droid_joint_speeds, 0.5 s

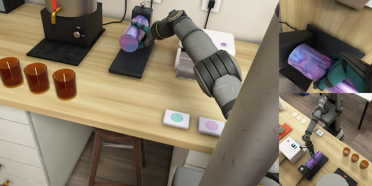R joints -42 64 -37 43 84 53 107, 627 435 126, 36 93 0, -1 0 -100, 63, tips 12 3 105, 17 80 105, 3 78 105. Torso joints 507. Camera -231 239 575, 75 13 -65, 23 -97 8

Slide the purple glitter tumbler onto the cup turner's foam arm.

[0.00, 0.00, 0.00, -0.01, 0.00, 0.00, 0.00, 0.18, -0.009, -0.062, 0.006, 0.002, 0.041, -0.001, -0.002, 0.022, 0.002, 0.000]
